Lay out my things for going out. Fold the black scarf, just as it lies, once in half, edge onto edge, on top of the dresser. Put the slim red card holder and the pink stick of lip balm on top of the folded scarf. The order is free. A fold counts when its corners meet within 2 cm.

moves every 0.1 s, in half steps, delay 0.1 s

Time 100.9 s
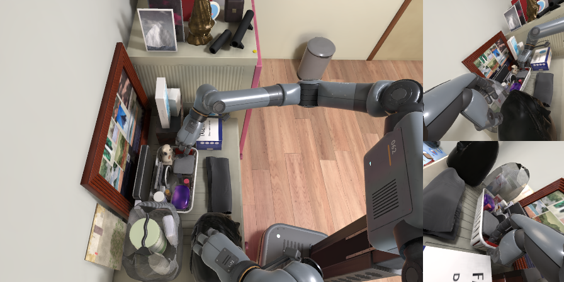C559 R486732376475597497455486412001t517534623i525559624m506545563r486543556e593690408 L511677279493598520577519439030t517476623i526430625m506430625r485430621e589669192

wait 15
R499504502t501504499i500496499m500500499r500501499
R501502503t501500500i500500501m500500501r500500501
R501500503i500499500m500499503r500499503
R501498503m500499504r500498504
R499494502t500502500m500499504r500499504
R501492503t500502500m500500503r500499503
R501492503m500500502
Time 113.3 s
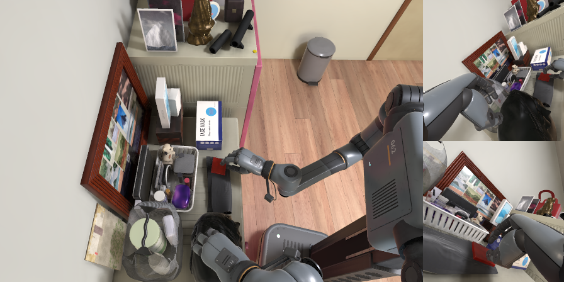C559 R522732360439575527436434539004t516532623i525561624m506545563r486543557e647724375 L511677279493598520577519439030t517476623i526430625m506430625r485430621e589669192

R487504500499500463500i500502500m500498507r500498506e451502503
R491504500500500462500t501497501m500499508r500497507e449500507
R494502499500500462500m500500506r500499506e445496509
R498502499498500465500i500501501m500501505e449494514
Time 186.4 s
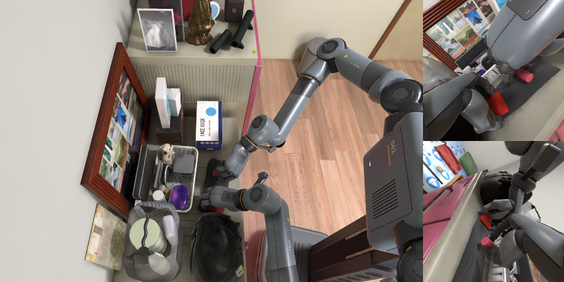C559 R517731351441581506469484406003t516533622i525561624m506545564r486543556e611669431 L513736328488599506596513474047t516484624i527420625m506420625r485421621e556686228

hold
hold
R498502499
hold
hold
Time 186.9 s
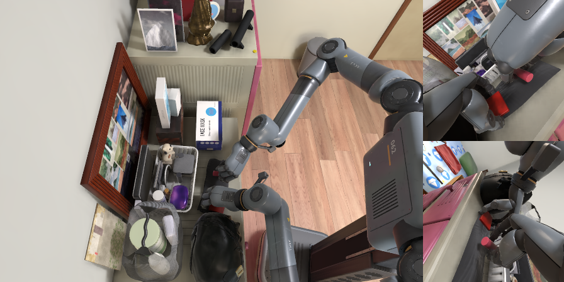C559 R517731351441581506469484406003t516533622i525561624m506545564r486543556e611669431 L514736328488599506596513474047t516484624i527420625m506420625r485421621e556686228

R500504500 Lt501485498i499510499
R498510499 Lt501492499i500505499m500502499r500501500
R499512497 Lt501503500i500498500m500497500r500496500
R499514497 Lt500503500m500498500r500498500
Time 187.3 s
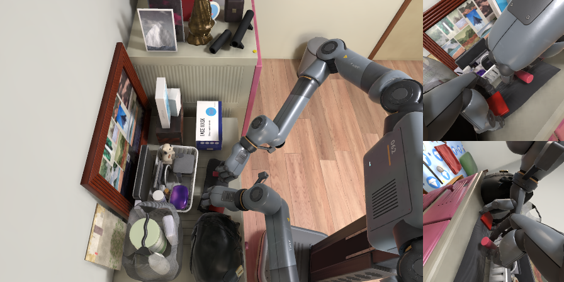C559 R517733351441581506469484406003t516533622i525561624m506545564r486543556e611671431 L514736328488599506596513474048t516485624i527420625m506420624r485421621e556686228

R499514497 L498500499t500508500i501494500m500493500r499493500
R499512497 L498496499t500508500i501493500m500493501r500495500
R498512499 L500488500t500505500m500493501
R498512499 L500478500
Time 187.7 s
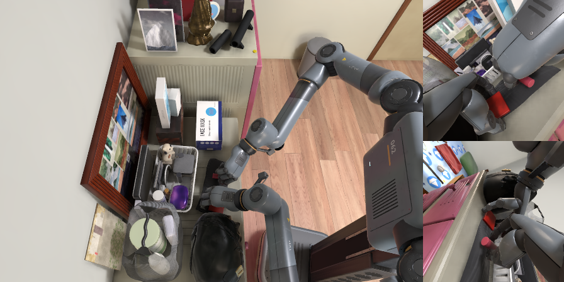C559 R517736351441581506469484406003t516533622i525561624m506545564r486543556e611673430 L513736328488599506596513474062t517493624i527414625m506414625r484414621e556686228

L498470499i500501500e491484500
R501502498 L500464500t500499500m500502500e489480499
R501498498t502504499i500496499m500499502r500499502 L502448501497502501500e488476498
Rt501496500i500503500m500500506r500499505 L506430501496506503500i500501500e486472497
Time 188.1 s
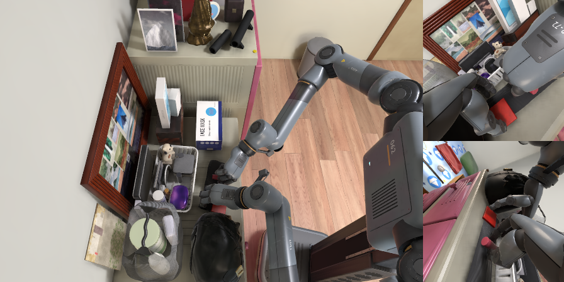C559 R516737351441581506469484406003t516533622i525561624m506545564r486543556e611674430 L513730328488599506596513474064t517493624i527413625m506411625r484414621e555683227

R500498500t501491501i501507501m500499510r500500507 L507410499494508506500e482462495
Rt500491501i500508501m500500509r500500507 L510400498494508506500e481458497
Rr500499505 L509394500494510506500e481454501
Ri500502500m500500502r500498504 L508392498494510506500e482452499
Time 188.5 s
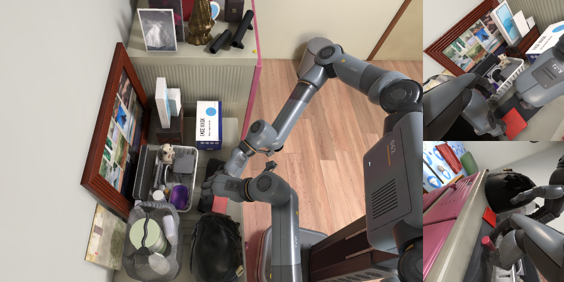C559 R516737350441581506469484406014t517526623i525568625m506544574r487542564e611674430 L515709328484599503593516468062t517492624i527414625m506413625r484414621e550673226

Rr500499502 L507396490494510506500e488452489
L505402478497512505500e499450472
L498422449502514501500
L491444420506516497500
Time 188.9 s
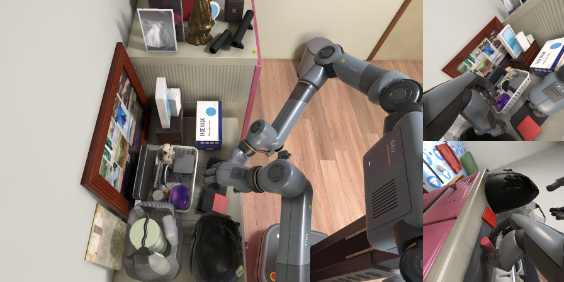C559 R516737351441581506469484406016t517524623i525569625m506544575r487540567e611674430 L516690325480598502590519460062t517492624i527414625m506413625r484414621e549665224

L489466410507516495500
L491482416507514495500e580468411
L487488418508514493500e586504424
L484488407508514493500e601490425
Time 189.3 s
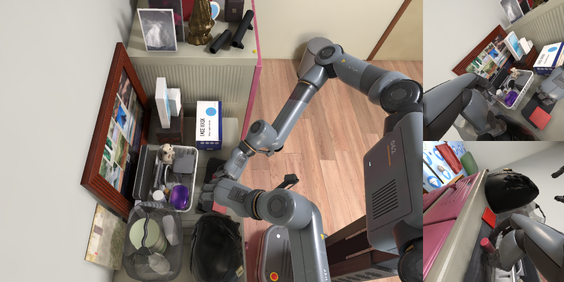C559 R516737350441581506469484406016t516524624i525569625m506544575r487540567e611674430 L515681306484598510585519450062t517492624i527414625m506413625r484414621e569658200

L482488402508514493500e610446430
L485486410510514494500e598446448
Rt500501500e500502500 L490486422509514496500e571492470
L492490439505510496500
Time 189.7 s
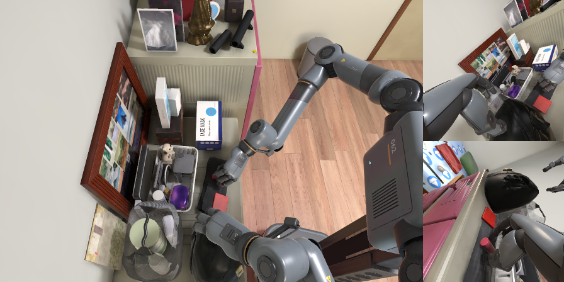C559 R516737350441581506469484406016t516524624i525569625m506544575r487540567e611674429 L512679289490598517580519443062t517492624i527414625m506413625r484414621e586650191

L492494460502506496500
L494498481501502498500
L497500496
hold
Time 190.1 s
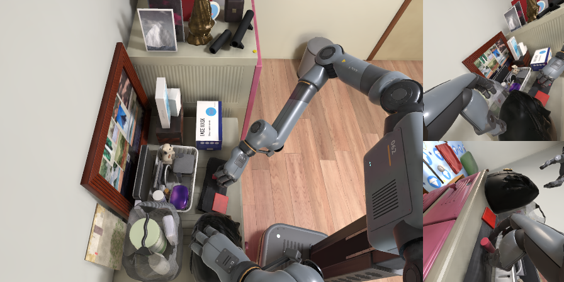C559 R516737350441581506469484406016t516524624i525569625m506544575r487540567e611674430 L511677279493597521577519439062t517492624i527414625m506413625r484414621e592655188

hold
hold
hold
hold
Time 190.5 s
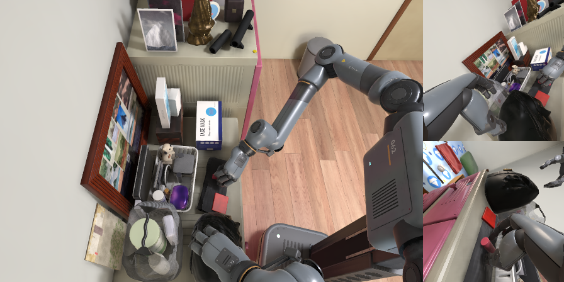C559 R516737350441581506469484406015t516525624i525569625m506544575r487540567e611674430 L511677279493598521577519439062t517492624i527414625m506413625r484414621e592654188

R501500498
hold
hold
hold
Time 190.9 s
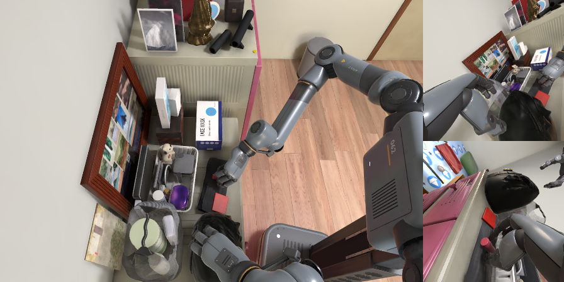C559 R516737350441581506469484406015t516524624i525569625m506544575r487540567e611674430 L511677280493598521577519439062t517492624i527414625m506413625r484414621e592654188

R500498500
R500490500
R500480500e493478505
R500472500
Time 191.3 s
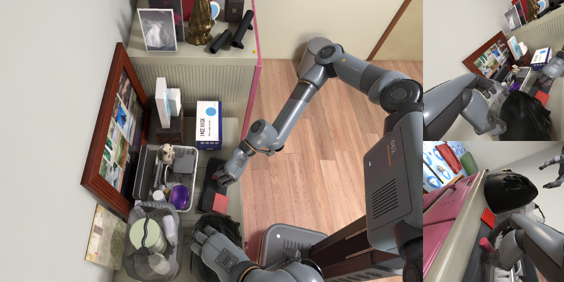C559 R517735350441581506469484406015t516525624i525569625m506544575r487540567e611674430 L511677279493598521577519439062t517492624i527414625m506413625r484414621e592654188

R501470498
R500470491
R498472478501500503500
R498484458505502507500
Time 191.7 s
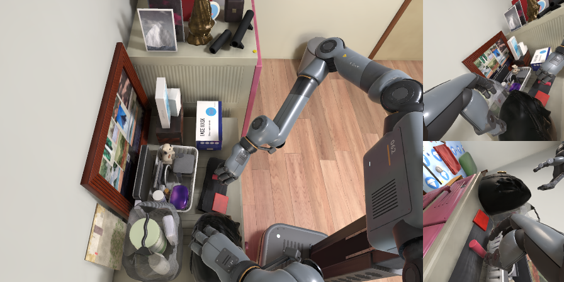C559 R516728348441580506469484406015t516525624i525569625m506544575r487540567e609668431 L511677280493598521577519439062t517492624i527414625m506413625r484414621e592655188

R496496436507504513500
R495504425507504513500
R496508427505502512500
R495514441504502509500
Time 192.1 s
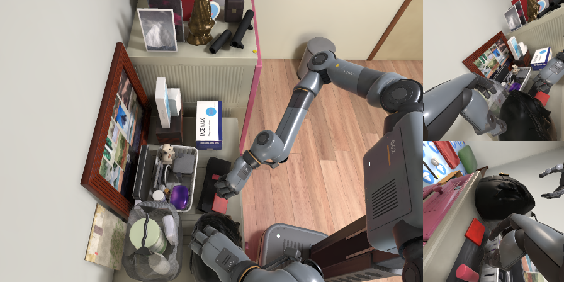C559 R515728334434575511468485406015t516525624i525569625m506544575r487540567e603680423 L511677279493598521577519439062t517492624i527414625m506413625r484414621e592655188

R495522459502502508500 L500500500
R498526478502500505500
R498524492
R498524499
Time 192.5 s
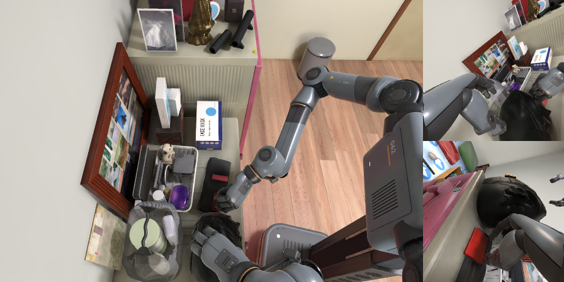C559 R514733328432572513468486406015t516525624i525569625m506544575r487540567e602688418 L511677279493598521577519439062t517492624i527414625m506413625r484414621e592655188

R496522498500500500500
R493516501
R490510502t501499500
R487506502
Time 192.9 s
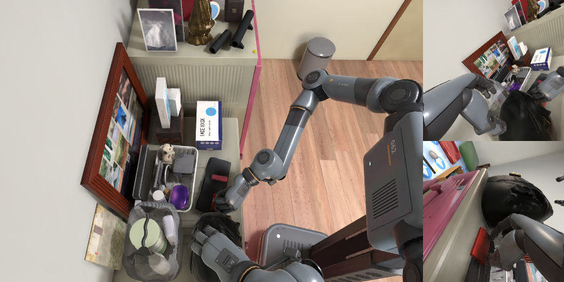C559 R513736328431572513468486406015t516524623i525569625m506544575r487540567e602690416 L511677279492598521577519439062t517492624i527414625m506413625r484414621e592655188

R484506505
R484506505
R484506505i500500501
R486504506t502499501
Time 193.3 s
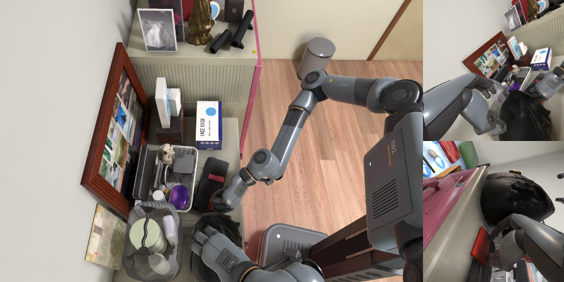C559 R510736328431572512468486406015t516524623i525568625m506544575r487540567e601689416 L511677279493598521577519439062t517492624i527414625m506413625r484414621e592655188

R486504506
R486504506
R486504506i500501500
hold
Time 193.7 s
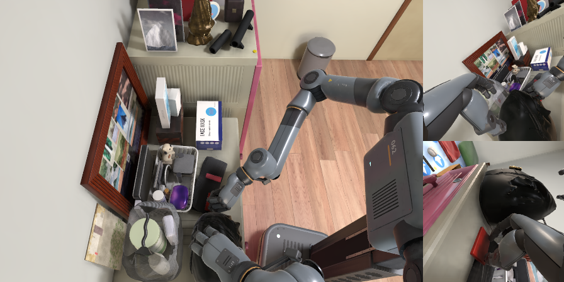C559 R508736328431572513468486406015t517524624i525568625m506544575r487540567e600689415 L511677279492598521577519439062t517492624i527414625m506413625r484414621e592655188

Rt501499500
hold
hold
Ri500500499
hold
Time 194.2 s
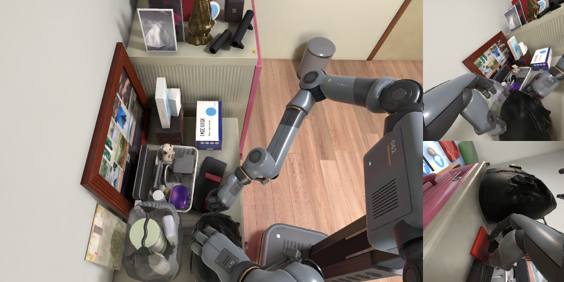C559 R508736329431572512468486406016t517524624i525569625m506544575r487540567e599689415 L511677279493598521577519439062t517492624i527414625m506413625r484414621e592655188

R497500501t501499499
R499492502
R504486500
R510482498501500503500t500504500i500498500e501492507
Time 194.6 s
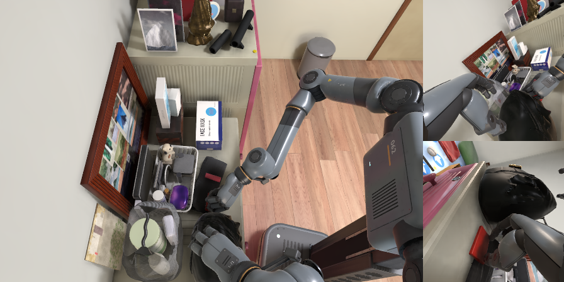C559 R508736329432572513468486406016t518524623i525569624m506544575r487540567e599688415 L511677279493598521577519439062t517492624i527414625m506413625r484414621e592655188

R523486494502502508500t500513498i499490498m500500497r500500498e513506505
R537496490503502511500t499500501i500500501m500500501r500499500
R548502487502502513500m500500501r500500501
R549504485501504514500r500500501
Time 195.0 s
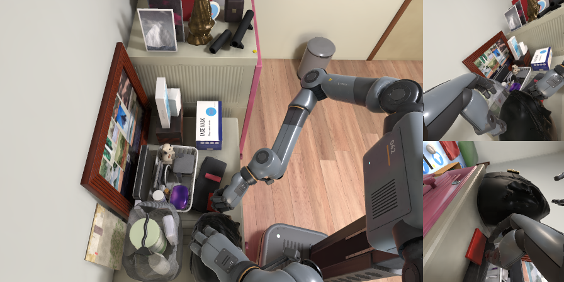C559 R513733327428568514468486406009t517529623i525565624m506544574r487540566e604692416 L511677279493598521577519439062t517492624i527414625m506413625r484414621e592655188

R541508488502502513500i500502500
R530516491502502508500t500499500
R516522495
R508522498
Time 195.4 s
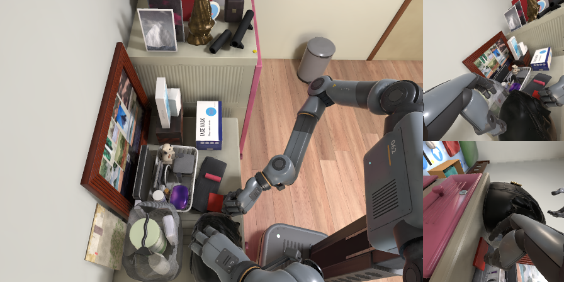C559 R521736325423562517467484407015t517524624i525568625m506544575r487540567e611698414 L511677279493598521577519439062t517492624i527414625m506413625r484414621e592655188

R503516499
R502508501
hold
hold
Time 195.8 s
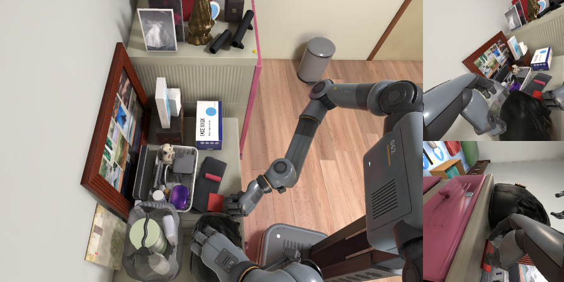C559 R522738325423562517467484407015t517524624i525568625m506544575r487540567e612699414 L511677279493598521577519439062t517492624i527414625m506413625r484414621e592655188

R500500500
R498504504500498500500
R497508510500494500500
R496508512500494500500
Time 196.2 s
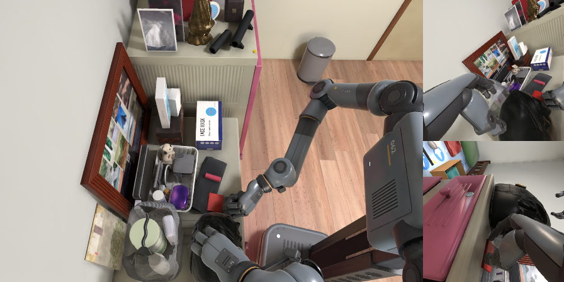C559 R522739326423562515469484406016t517524624i525568625m506544575r487540567e612699415 L511677279493598521577519439062t517492624i527414625m506413625r484414621e592655188

R491506509500498500500
R485502503500504500500
R482500499500508500500
R483500498500508500500
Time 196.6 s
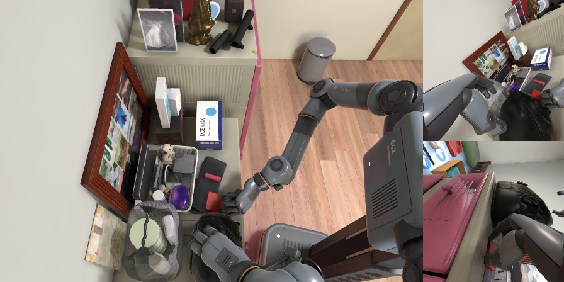C559 R519740327423562516468484407016t517524624i525568625m506544575r487540567e612699414 L511677280493598521577519439062t517492624i527414625m506413625r484414621e592655188

R483500498500508500500
R484500500500508500500
R484500500500508500500
R484500500500508500500
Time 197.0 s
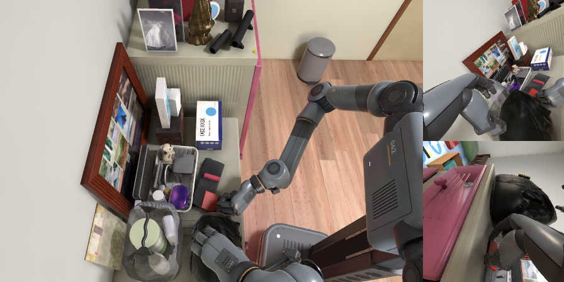C559 R516740327424562521462485409016t517524624i525568625m506544575r487540567e610701412 L511677279493598521577519439062t517492624i527414625m506413625r484414621e592655188

R485498499500508500500
R486496501500506500500
R487496500499504502500
R487496500e488496496
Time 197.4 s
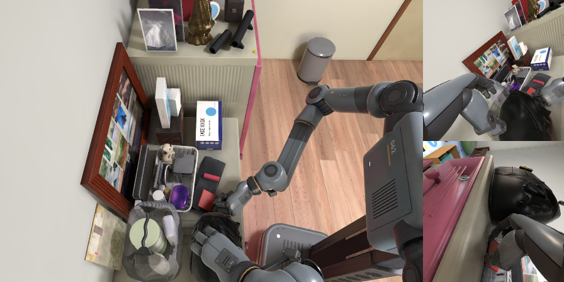C559 R512740327425562524458484411016t517524624i525568625m506544575r487540567e608702409 L511677279493598521577519439062t517492624i527414625m506413625r484414621e592655188

R487496502
R487496502
R490498502
R493498501
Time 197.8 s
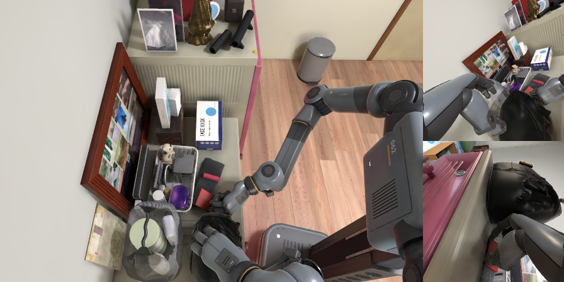C559 R510739327425561525457484411016t517524624i525568625m506544575r487540567e606701408 L511677279493598521577519439062t517492624i527414625m506413625r484414621e592655188

R496500500
Ri500501500
hold
hold
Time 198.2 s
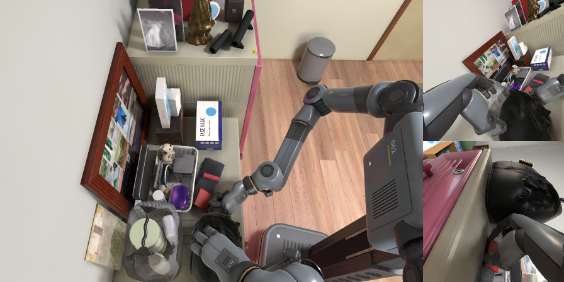C559 R509739327425561525457484411016t517524624i525569625m506544575r487540567e605701408 L511677279493598521577519439062t517492624i527414625m506413625r484414621e592655188

hold
Rt499500499
R499502502
hold
hold
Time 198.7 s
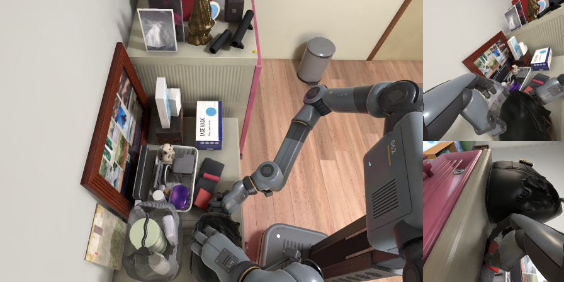C559 R509739327425561525457484411016t516524623i526569625m506544575r487540567e606701408 L511677279493598521577519439062t517492624i527414625m506413625r484414621e592655188

R499500502
hold
Rt501499501
R504502500
R507502499i500499500
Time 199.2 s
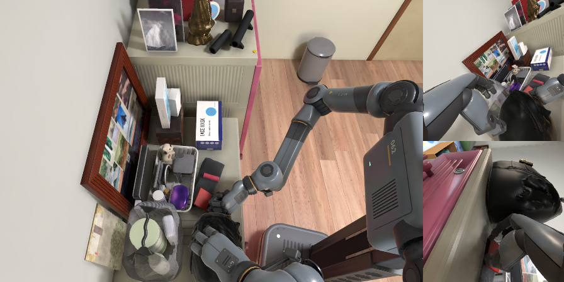C559 R509739327425561525458484411016t516524623i526569625m506544575r487540567e606701408 L511677279493598521577519439062t517492624i527414625m506413625r484414621e592655188

R510502498500498500500
R512502499t500501500
R514502499500498500500
R514502499500498500500
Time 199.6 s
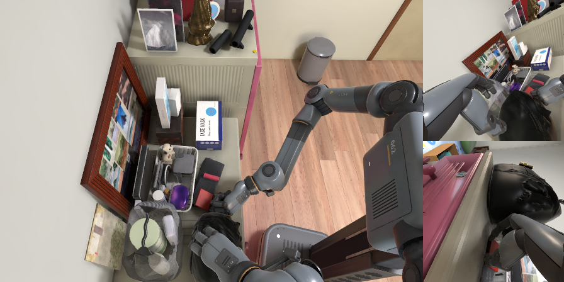C559 R511739327425561524458484411016t517523624i525568625m506544575r487540567e607701409 L511677279493598521577519439062t517492624i527414625m506413625r484414621e592655188

R513500498
R513500498501498498500t500499500i500501500
R512498499
R509494500502498496500t500498500i500503500
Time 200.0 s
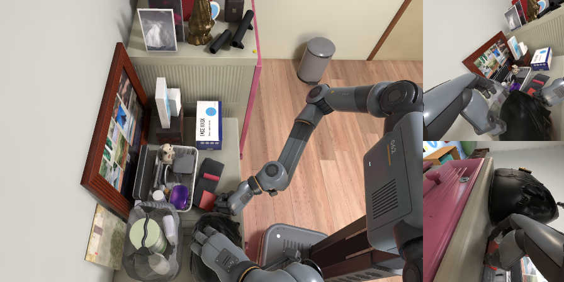C559 R514740327425562523460485410016t517524624i525569625m506544575r487540567e608701410 L511677279493598521577519439062t517492624i527414625m506413625r484414621e592655188

R505488503502496492500
R500482504501496489500t500498500i500502500
R497482505501498489500t500498500i500502500
R497484505501498489500t500497500i500502500
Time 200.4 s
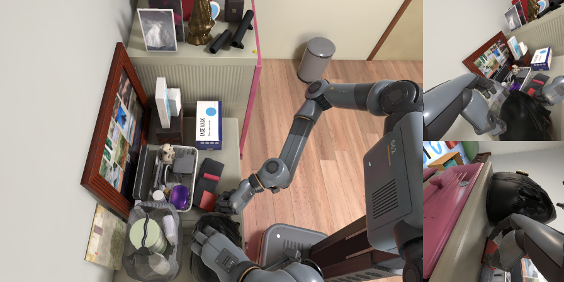C559 R515737327427565522461487409019t517522624i526571625m506544575r487540567e606697412 L511677279493598521577519439062t517492624i527414625m506413625r484414621e592655188

R497484505501498489500t500497500i500503500
R498484504503498490500
R499490502t500493500i501507500
Rt500488500i501511500
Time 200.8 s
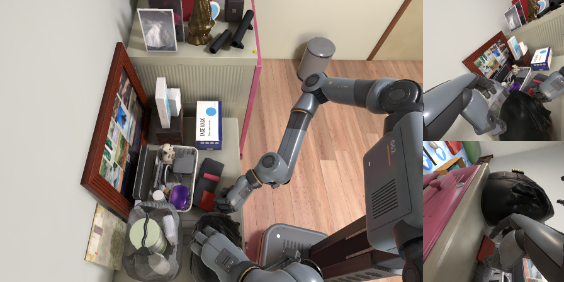C559 R515734328432570522462492408024t517519624i526574625m506544575r487540567e601690415 L511677279493598521577519439062t517492624i527414625m506413625r484414621e592655188

Rt500484500i501515500
Rt500486500i501513500
hold
hold
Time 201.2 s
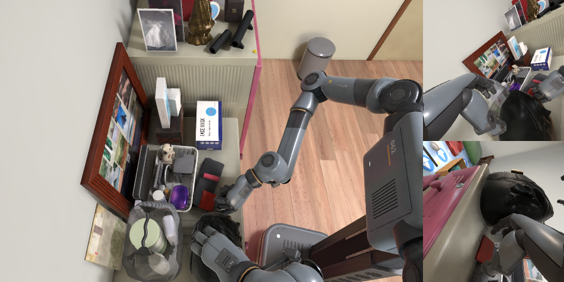C559 R515734328433570522461492408047t517504624i527589625m506544575r487540567e601690415 L511677279493598521577519439062t517492624i527414625m506413625r484414621e592655188

hold
hold
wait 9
R487500502498496499500
R475500505500492500500
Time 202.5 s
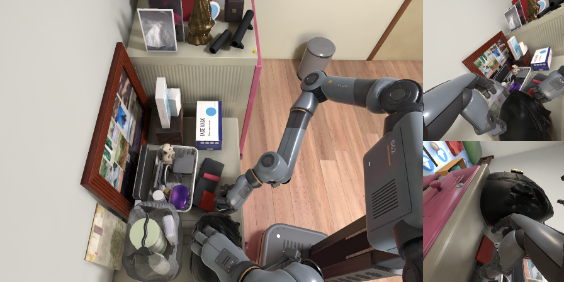C559 R514734328433571522462492408052t517500624i528592625m506544575r487540567e601690415 L511677279493598521577519439062t517492624i527414625m506413625r484414621e592655188

R465500506500488500500
R463504505500488500500
R468508505498490499500
R479514505496492500500
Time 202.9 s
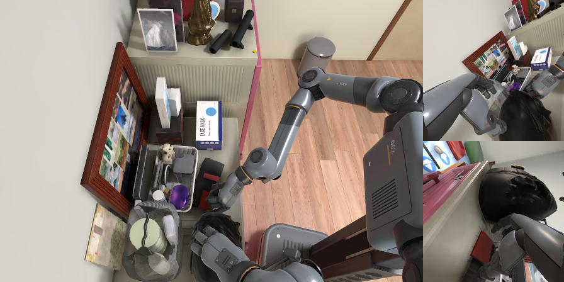C559 R507734329431571516469492405052t517500624i528592625m506544575r487540567e598687415 L511677279493598521577519439062t517492624i527414625m506413625r484414621e592655188

R489516503495496502500
R497518501495498502500
R502516501495498502500
R504512502
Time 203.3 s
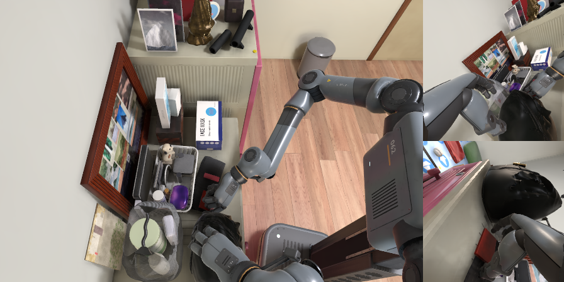C559 R505738329430571512472488405052t516499624i528592625m506544575r487540567e598688414 L511677279493598521577519439062t517492624i527414625m506413625r484414621e592655188

R509510500497496501500t502500500
R513508500498494499500
R515506501498494499500t505500500
R515504501498494499500
